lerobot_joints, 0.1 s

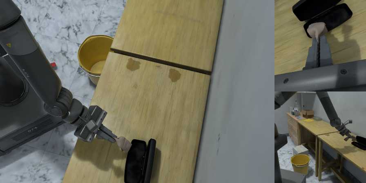R joints 61 44 -11 108 -37 -26 -149, 328 -651 795, 43 -62 -66, -83 -56 0, 3. Camera 271 -885 1700, 22 34 -91, 86 -50 2
{"j1.pos": 61.5, "j2.pos": 44.5, "j3.pos": -11.1, "j4.pos": 107.9, "j5.pos": -37.3, "j6.pos": -26.1, "j7.pos": -148.9, "grip.pos": 3}

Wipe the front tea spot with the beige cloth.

{"j1.pos": 53.7, "j2.pos": 41.9, "j3.pos": -14.9, "j4.pos": 114.2, "j5.pos": -29.7, "j6.pos": -27.5, "j7.pos": -151.9, "grip.pos": 0}
